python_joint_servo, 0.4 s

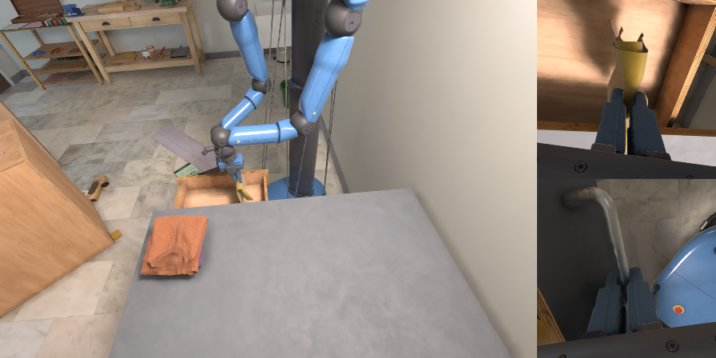R joints 13 -23 95 21 -59 -150, 331 -202 724, 31 25 -92, -72 -57 -40, 10. L joints -41 12 86 -5 -106 78, 397 -36 855, -4 14 -99, -61 78 14, 10. Torso joints 748. Base. Camera 893 529 1643, -53 -42 -73, -57 82 -6
right.servo_j([0.225, -0.394, 1.650, 0.373, -1.021, -2.623])
right.gripper.move(0.010)
left.servo_j([-0.715, 0.212, 1.509, -0.082, -1.845, 1.361])
left.gripper.move(0.010)
torso.move(0.748)
base.move(0.000, 0.000, 0.000)

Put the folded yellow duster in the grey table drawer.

right.servo_j([0.224, -0.430, 1.783, 0.355, -1.123, -2.548])
right.gripper.move(0.000)
left.servo_j([-0.715, 0.211, 1.530, -0.083, -1.866, 1.360])
left.gripper.move(0.005)
torso.move(0.713)
